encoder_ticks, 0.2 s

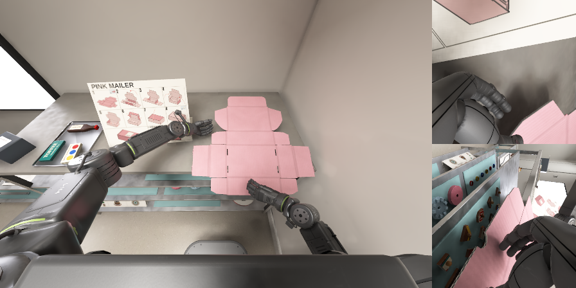R joints -32 25 -2 125 61 -37 -111, 366 -179 851, 79 -1 -62, 5 100 4, 50, tips 13 8 105, 18 71 105, 3 71 105, -10 71 102, -23 73 92. L joints 58 27 -79 63 116 -17 97, 670 31 941, 38 -92 12, -42 -6 91, 30, tips 13 -18 104, 18 -61 105, 3 -61 105, -10 -61 102, -24 -64 92. Torso joints 788. Base. Head 0 52. Camera 128 0 1451, 62 0 -79, 0 -100 0
1680,2337,2031,3467,2746,1624,790,50,13,8,105,18,71,105,3,71,105,-10,71,102,-23,73,92,2703,2358,1152,2769,3366,1852,3156,30,13,-18,104,18,-61,105,3,-61,105,-10,-61,102,-24,-64,92,788,0,0,2048,2048,2636

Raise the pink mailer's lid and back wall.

1681,2336,2030,3466,2745,1624,790,50,12,8,105,19,71,105,3,70,105,-10,71,102,-23,73,92,2723,2291,1136,2698,3359,1847,3185,30,13,-18,104,18,-61,105,3,-60,105,-10,-61,102,-23,-63,92,788,0,0,2048,2048,2636
